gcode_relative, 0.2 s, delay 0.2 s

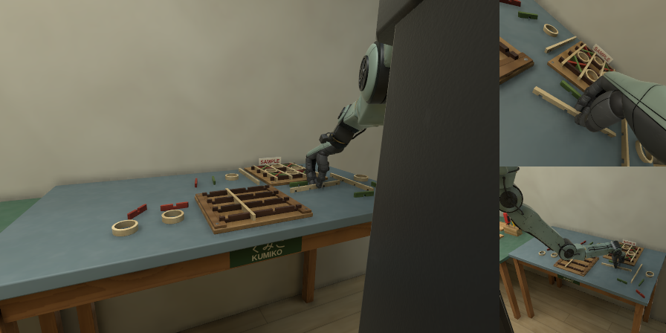R 739 73 23, 0 0 -100, 82 57 0, 4, tips 19 44 149, 31 67 150, 8 68 150, -13 49 73. Base. Camera -163 153 278, 96 18 -22, 18 -98 0

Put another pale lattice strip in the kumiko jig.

G91 G1 X-0.6 Y0.2 Z17.6 A0.0 B0.0 C0.0 S0.0
M100 (ring) 0.0 1.0 -0.8
